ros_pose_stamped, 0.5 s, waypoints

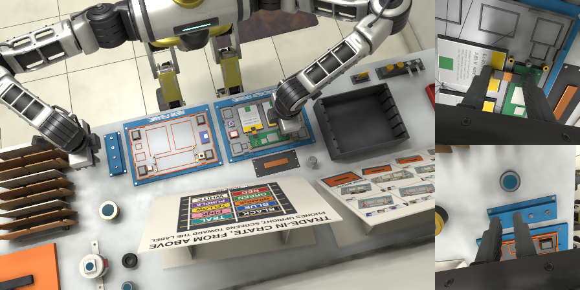R 340 -346 80, 0 0 -100, -100 0 0, 16. L 364 175 18, 0 0 -100, 100 -1 0, 41. Base. Camera 668 -67 989, -29 5 -96, 25 97 -2
right_pose: {position: {x: 0.3396, y: -0.3461, z: 0.0798}, orientation: {x: -0.706, y: 0.709, z: 0.000, w: 0.001}}
right_gripper: {position: 0.0163}
left_pose: {position: {x: 0.3639, y: 0.1748, z: 0.0185}, orientation: {x: -0.710, y: -0.704, z: -0.002, w: 0.001}}
left_gripper: {position: 0.0412}
base: {forward: 0.0000, left: 0.0000, turn_left: 0.000}

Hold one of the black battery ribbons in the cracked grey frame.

right_pose: {position: {x: 0.3396, y: -0.3460, z: 0.0798}, orientation: {x: -0.706, y: 0.709, z: 0.000, w: 0.001}}
left_pose: {position: {x: 0.3631, y: 0.1744, z: 0.0175}, orientation: {x: -0.709, y: -0.705, z: -0.002, w: 0.000}}
left_gripper: {position: 0.0292}
base: {forward: -0.0001, left: 0.0000, turn_left: 0.000}
